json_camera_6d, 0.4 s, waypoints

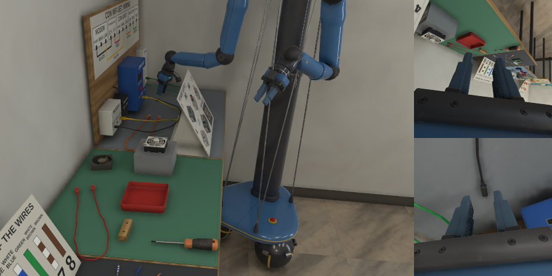R -267 -270 2108, -33 78 54, -40 40 -82, 34. L 216 -151 1430, -57 81 -10, 66 38 -65, 34. Base. Camera 805, 6 -89 -46
{"right": {"position": [-0.267, -0.270, 2.108], "rotation": [0.856, 0.484, -0.183, -0.402, 0.398, -0.824], "gripper": 0.034}, "left": {"position": [0.216, -0.151, 1.430], "rotation": [0.490, 0.442, 0.751, 0.656, 0.381, -0.652], "gripper": 0.034}, "base": [0.000, 0.000, 0.000]}

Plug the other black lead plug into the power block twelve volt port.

{"right": {"position": [-0.282, -0.229, 2.133], "rotation": [0.855, 0.486, -0.183, -0.403, 0.400, -0.823], "gripper": 0.026}, "left": {"position": [0.216, -0.151, 1.430], "rotation": [0.490, 0.442, 0.751, 0.656, 0.381, -0.652], "gripper": 0.034}, "base": [0.000, 0.000, 0.000]}
